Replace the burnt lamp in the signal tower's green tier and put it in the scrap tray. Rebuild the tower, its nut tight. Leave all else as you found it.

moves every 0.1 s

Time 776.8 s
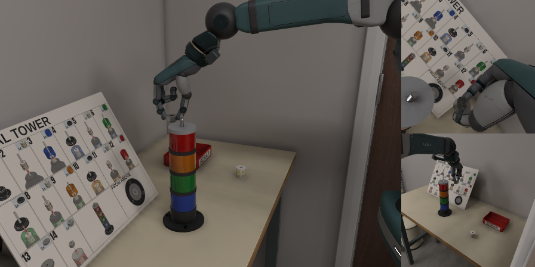C521 R479573471501600500402501520010t515529624i515565626m506545563e595515452

R488544537501506501500
R489544535500506501500
R489545534500505500500
R489545534501505500500
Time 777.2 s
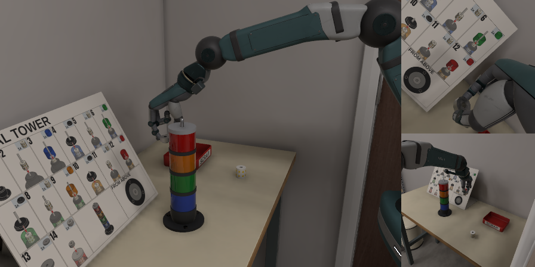C521 R474592485500600500404501528010t515529624i515565626m506545563e586520457

R489545534501505501500
R490544532500505501500
R491541528500504500500
R492537523501503500500
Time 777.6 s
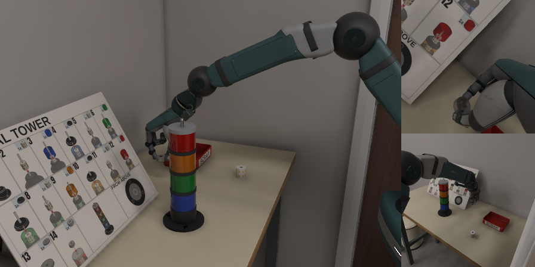C521 R470611498501600499406501535010t515529624i515565626m506545563e576528464

R495532517
R497527511501501501500
R499523505500501501500
R500518502
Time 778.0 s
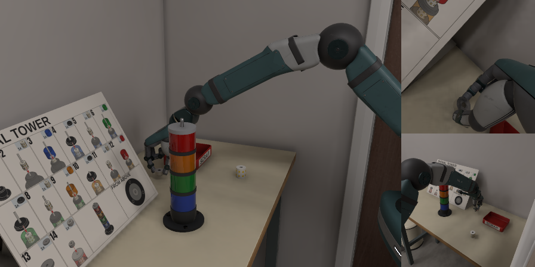C521 R468623503500600500407500536010t515529624i515565626m506545563e571533467

R500510500
R500503500
hold
hold
Rt501506499i501494499
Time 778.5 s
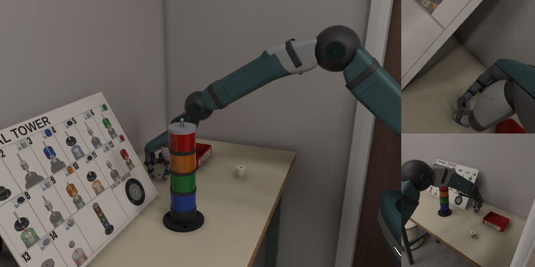C521 R468626503500600500407500537010t515529624i515565626m506545563e570534467

Rt501500500i500499500
Rt500498500i500502500
Rt500496500i500504500
Rt499491500i500509500m500499503
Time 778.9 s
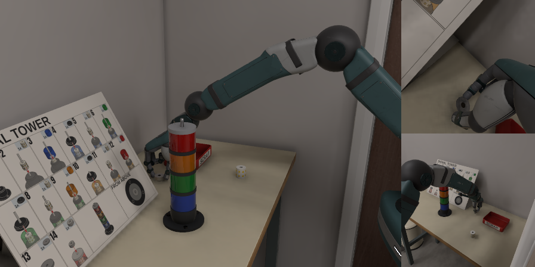C521 R468626503500600500407500537016t516526624i515569626m506545563e570534467

Rm500500506
Rt500495500i500504500m500500506
Rm500500506
Rm500499505
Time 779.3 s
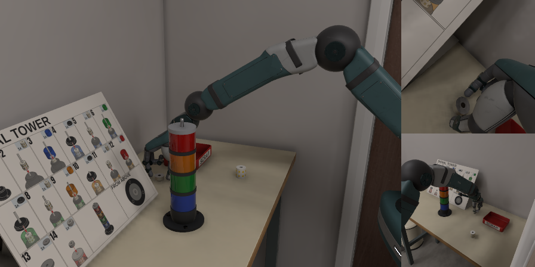C521 R468626503500600500407500537025t515519624i515575626m506544571e570534467

Rm500499504
R500495500
R500486500
R500477500
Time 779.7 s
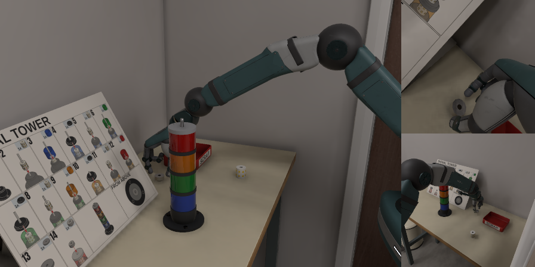C521 R468622503500600500407500537025t515519624i515575626m506543574e571533467

R501473500
R500478500
R500488500
hold
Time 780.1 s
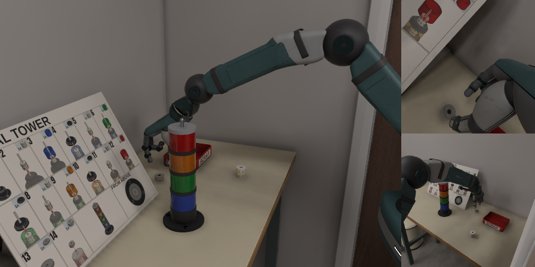C521 R468615503500600500407500537025t515519624i515575626m506543574e573530466

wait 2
Rt500497501i500504501m500500505
Rt500487502i503515502m499505523
Rt500477500i505524499m498528543
Rt500474497i507523497m498552542
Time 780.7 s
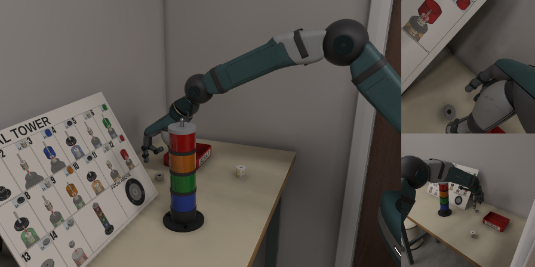C521 R468615503500600500407500537048t515506626i518590628m505549601e573530466

Rt500481497i506516497m499551525
Rm503536507
Rm502517500
hold
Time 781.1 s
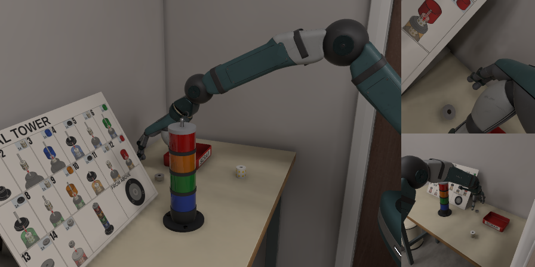C521 R468615503500600500407500537096t515488623i524606624m506604625e573530466

hold
hold
R502493496501498500500t500510501i500492501m500493500
R504484490503495500500t500516501i500485501m500487500
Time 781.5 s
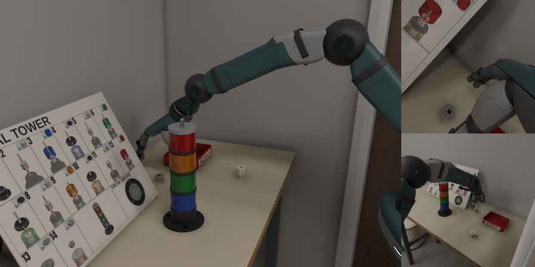C521 R468614503500600501407500536096t515490624i524603625m506604625e574530466

R507471482504492500500t500513501i500487501m501487501
R509463477506490500500t500505500i500495500m501494500
R511457473507488500500t500502500m500499500
R511455471507487500500t500506500i500498500m500498500
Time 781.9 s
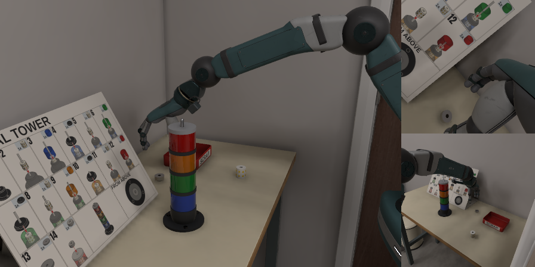C521 R472599494499600509402497522074t515503624i524592626m507593625e582523460

R511455471507487500500t500501500i500501500m500499500
R512456470507487500500i500499500m500498500
R513458468508486500500
R513461466508485500500
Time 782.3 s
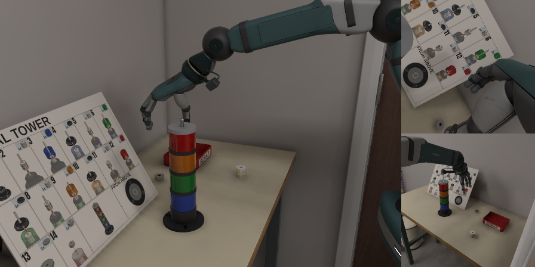C521 R477580482495598519400495501072t515504624i524591626m507591625e593516454

R513466466509484500500t500499500
R513471466509484500500
R513478466508485501500
R514484465508485501500
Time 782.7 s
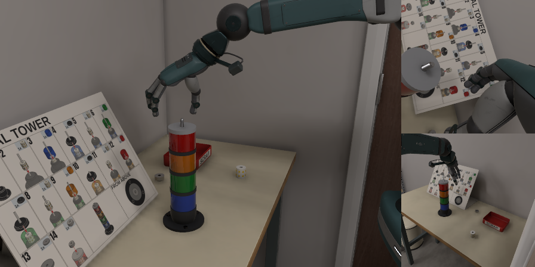C521 R482568469488595530403495478072t515504624i524590625m507591625e603513449

R514490466509484502500
R514495466509484502500
R513499467508485502500
R512502468508485502500
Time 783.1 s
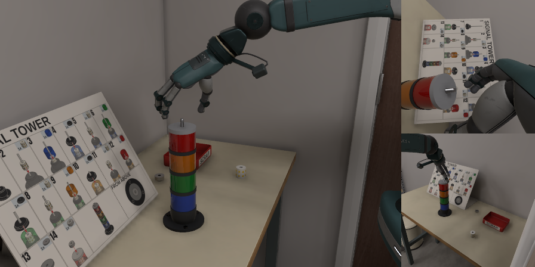C521 R488565455477589539411496455072t515504624i524590625m507591625e612511446

R510508472508486502500
R507514479507488501500
R501521490505493501500
R495524500503497501500
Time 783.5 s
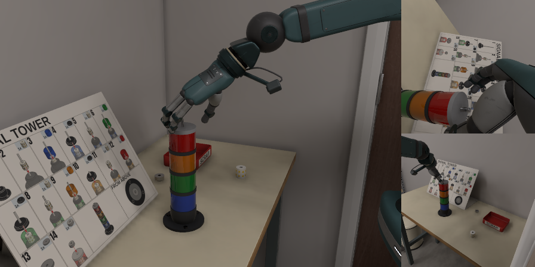C521 R490570447468584543419500441072t515504624i524590626m507591625e616510445

R493524506501500500500
R493519507500502500500
R496511505
hold
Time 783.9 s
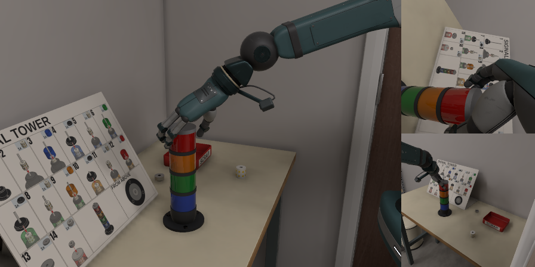C521 R488578450468584544419500442072t515504624i524590626m507591625e612511446

hold
hold
Rt500505500i500496500m500495500
hold
R499500500t500505500i500496500m500495500
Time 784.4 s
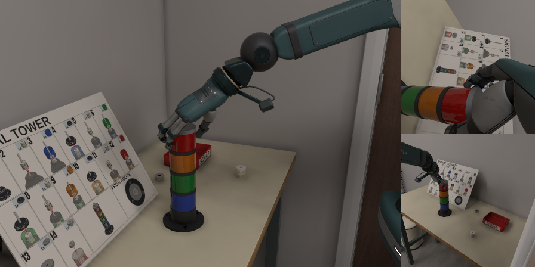C521 R488578450468584544419500442065t515507624i524587625m506587625e612511446

Rt500504500i500495500m500495500
Rt500504500m500495500
Rt500504500i500495500m500495500
Rt500504500i500495500m500495500
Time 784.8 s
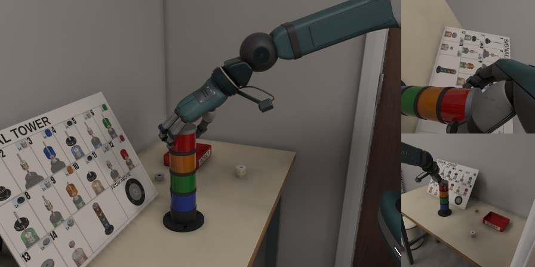C521 R487578450468584544419500442056t515511624i524582625m506582625e612511446

Rt500499500i500495500m500499500
Rt499500500i500500499
Rt500507499i500498499m500497499
R500500501t501514499i500496500m500494499
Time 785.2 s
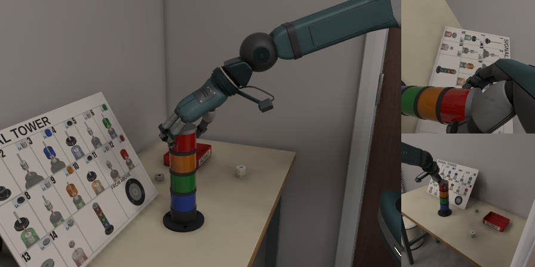C521 R487578450468584544419500442055t515510624i524580625m506581625e612511446

Rt501517498i499493500m500492498
hold
Rt501516498i499491499m500490498
hold
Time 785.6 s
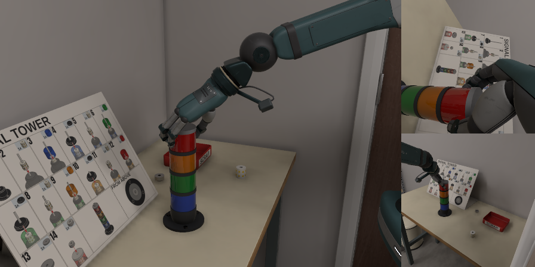C521 R487578450468584544419500442051t515513624i524580625m507580625e612511446

R500496500
R500490500
R500482500
R500476500
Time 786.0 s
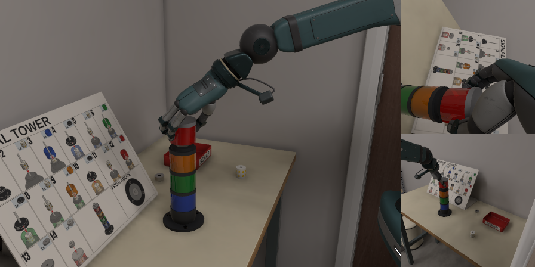C521 R487573450468584544419500442051t516513624i524579625m507580625e612511446

R500472500
R500471501
R500470504500501500500
R499469510500502500500
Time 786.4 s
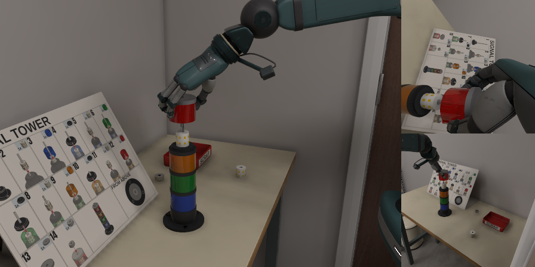C521 R487562451468584545418500442051t516513624i524579625m507580625e614510446

R499473515500503500500
R500481518500504500500
R500491520500504500500
R500502521500504500500
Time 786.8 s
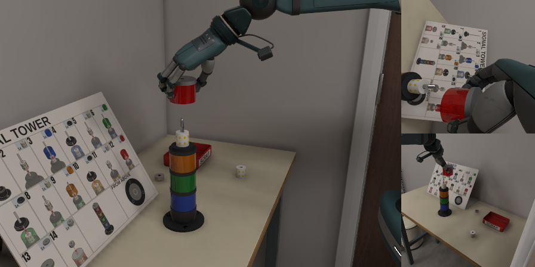C521 R487554458471584546415500447051t516513624i524579625m507580625e614510446

R500515522500505500500
R500527525500505500500
R500536526500505500500
R500542525500505500500
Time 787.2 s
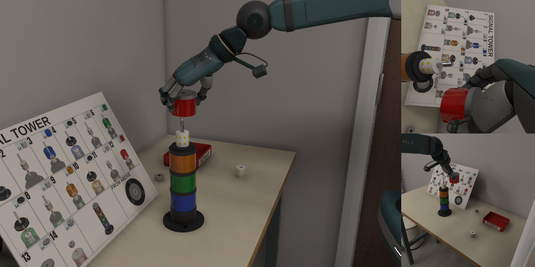C521 R487566468475584548411500453051t516513624i524579625m507580625e612511447

R500544523500504500500
R500545522501504500500
R500545521501504500500
R500545520500504500500
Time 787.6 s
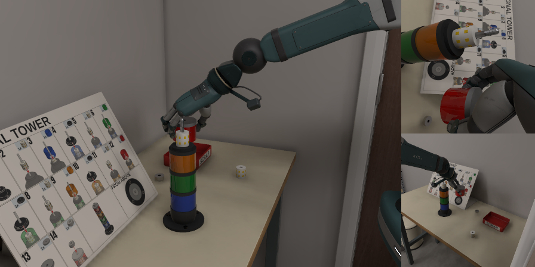C521 R487585477478584550409500459051t516513624i524579625m507580625e607512449

R500545520500504500500
R500545520500504500500
R500543519500503500500
R500541517500503500500
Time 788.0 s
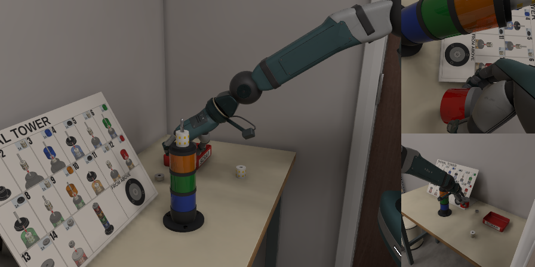C521 R487604485481584551407500464051t516513624i524579625m507580625e599514452

R501537514500503500500
R501533512
R500528509501501501500
R500525505
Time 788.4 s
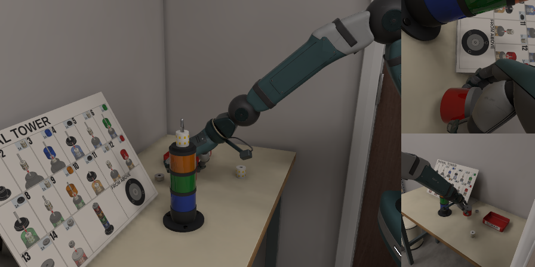C521 R487618490481584551406500466051t516513624i524579625m507580625e591517456

R500520503500501500500
R500516501
R500511500
R501505500
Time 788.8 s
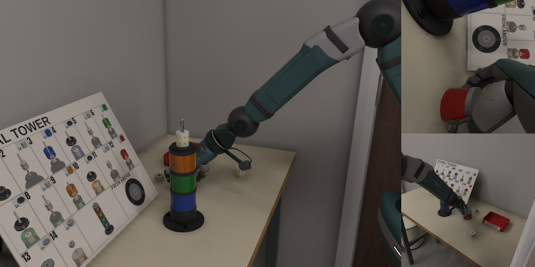C521 R487624490482584551406500467051t516513624i524579625m507580625e587520457

hold
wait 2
Rt500508499i500496499m500496499
Rt501500500i500500501m500499500
Rt500498500i500502500m500502500
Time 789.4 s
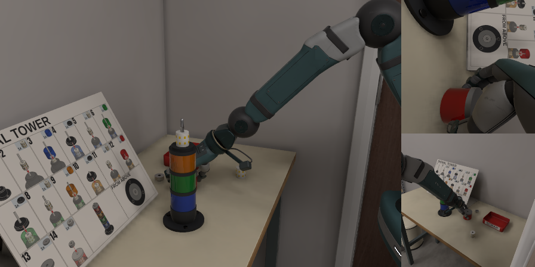C521 R487624490482584551406500467053t516512624i524580625m507580625e587520457

Rt500496500i500504500m500504500
Rt500491500i500510500m500510500
Ri500509500
Rt499495500
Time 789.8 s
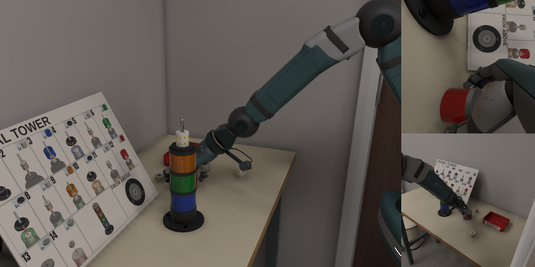C521 R487624490482584551406500467070t516504624i524589626m507589625e587520457

Rt499499500
R501496497500499500500
R502489493
R505480488500498500500
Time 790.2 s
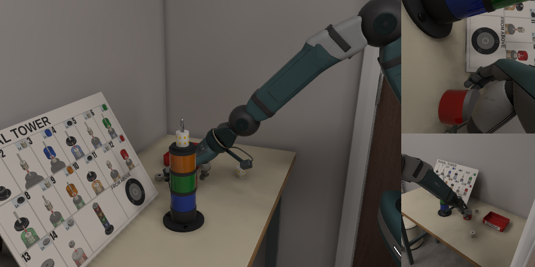C521 R488622489481584551406500466072t515503624i524590625m507590625e589519456

R507472484500497500500
R511466483500497500500
R517462484
R523459487500499500500
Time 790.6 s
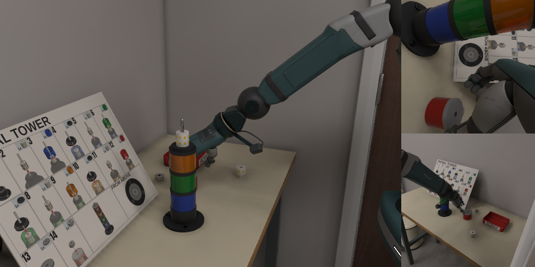C521 R493608482479584551407500463072t515503624i524590625m507590625e601514452

R527457489500499500500
R529456490
R530456489500499499500
R529459485500498499500
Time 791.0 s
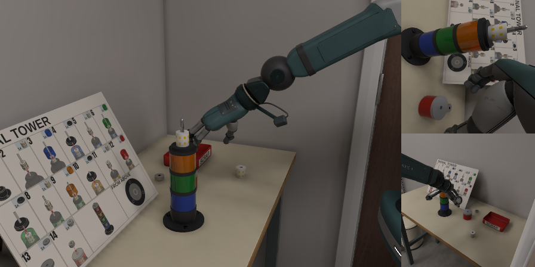C521 R503592478478584550408499461072t515503624i524590625m507590625e621510447

R526463478500496499500
R520472470500494499500
R513483463499492499500
R502492458499490499500
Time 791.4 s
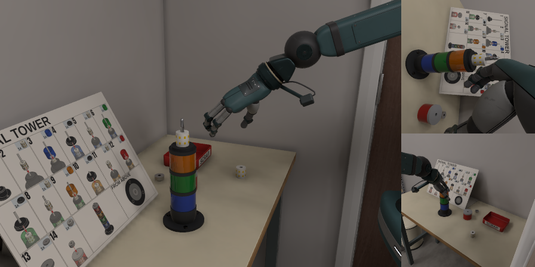C521 R513578466474584549412500453072t515503624i524590625m507590625e635510444

R491497455500489500500
R477500459500490500500
R464501465499492500500
R458505475499495500500
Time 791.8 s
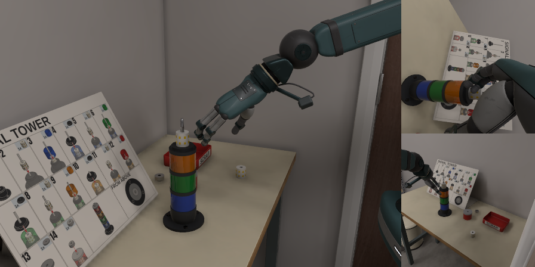C521 R507577451469584545418500443072t515503624i524590625m507590625e629510446

R459512485500497500500
R466518495
R474523503500501501500
R483524507500502501500
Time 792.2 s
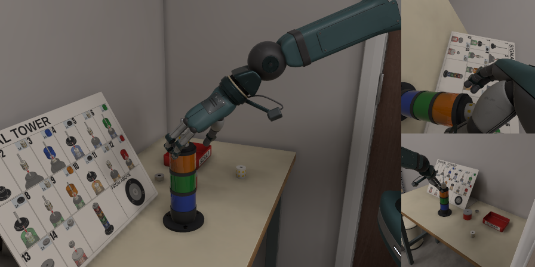C521 R491582447468584544420501440072t515503624i524590625m507590625e613511445

R489521509500502501500
R494515507
R497507503500501500500
hold
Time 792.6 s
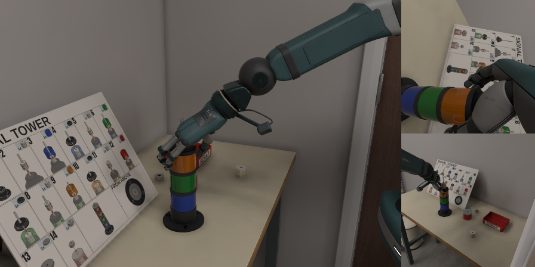C521 R487590450468584544419500442072t515503624i524590625m507590625e608511446

hold
hold
Rt500505500i500495500m500495500
R501501501
Rt500505500i500495500m500495500
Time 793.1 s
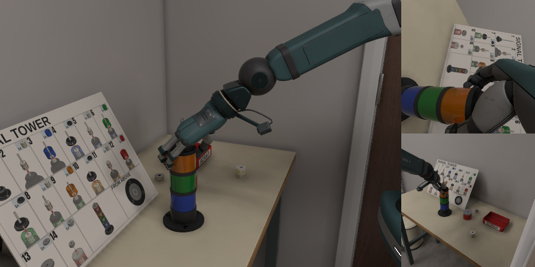C521 R487590450468584544419500442064t515507624i524586625m507586625e608511446

R500500500t500505500i500495500m500495500
Ri500495500m500495500
Rt500504500i500495500m500495500
Rt500504500i500495500m500495500
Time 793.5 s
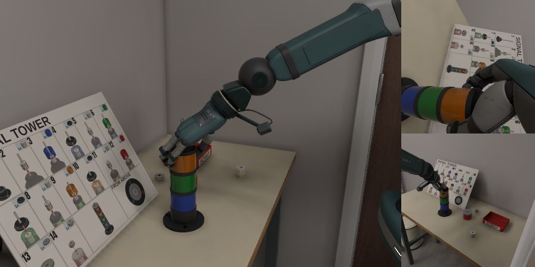C521 R487590450468584544419500442055t515511624i524581625m507581625e608511446

Rt500499500i500495500m500499500
Rt500505500i500498500m500498500
Rt501512499i499496500m500495499
Rt501518498i499494499m500493498
Rt501516498
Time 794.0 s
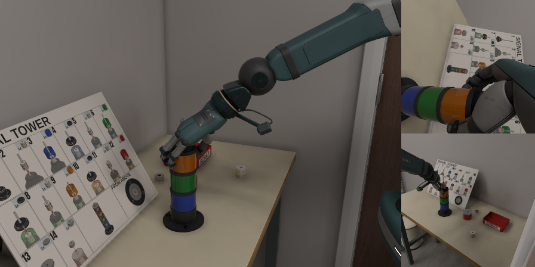C521 R487590450468584544419500442052t515513624i524579625m507580625e608511446

Rt501517498i499491499m500491498
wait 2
R500493500
R500486500
R500478500
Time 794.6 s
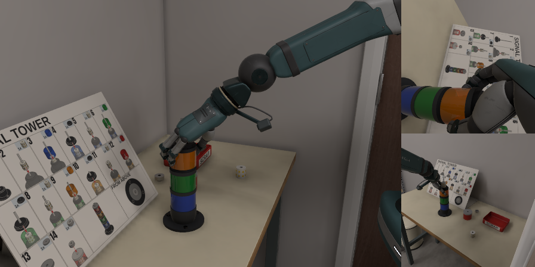C521 R487587450468584544419500442051t515513624i524579625m507579625e609511446

R500474500
R500472500
R500471501
R500471501
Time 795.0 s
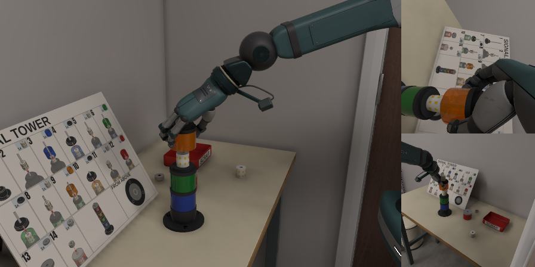C521 R487576450468584544419500442051t515513624i524579625m507579625e612511446

R500472500
R500472500
R500471499
R498470496500499500500
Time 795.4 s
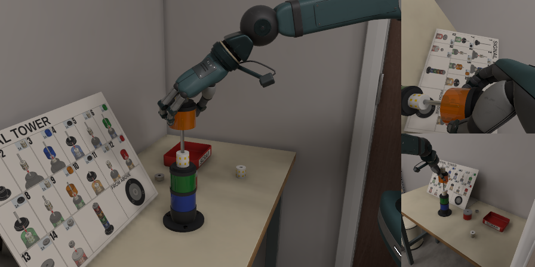C521 R487564450468584544419500442051t515513624i524579625m507579625e614510446

R496470492500498500500
R495476489500498500500
R494484487500497500500
R494496486500497500500
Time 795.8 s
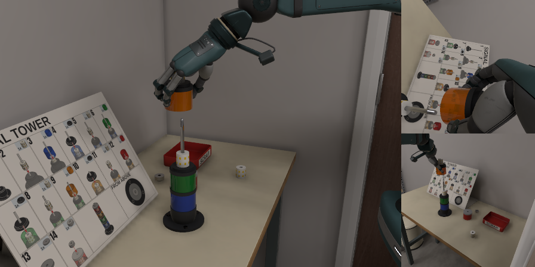C521 R485554445467584543421500439051t515513624i524579625m507579625e612511445

R494508485500497500500
R493520484500497500500
R492531483500497500500
R492540482500497500500
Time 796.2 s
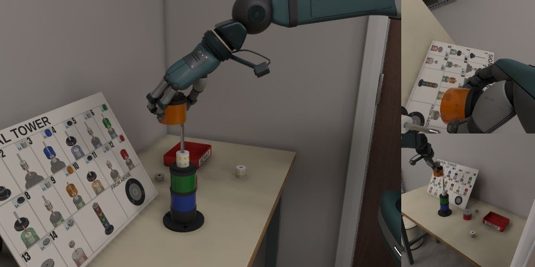C521 R482561439465584542423500436051t515513624i524579625m507579625e609511444

R493544482500497501500
R494545483500497501500
R494546484500497500500
R494546484500497500500
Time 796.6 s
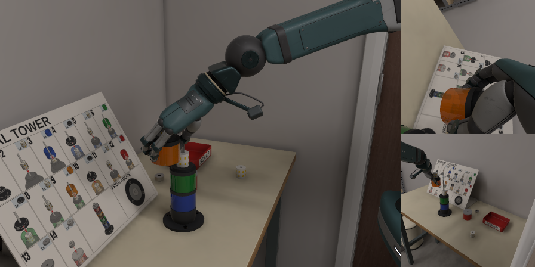C521 R479578433463584540426500433051t515513624i524579625m507579625e603513443

R494546485500497500500
R495545485500497500500
R495545485
R495543486500498500500
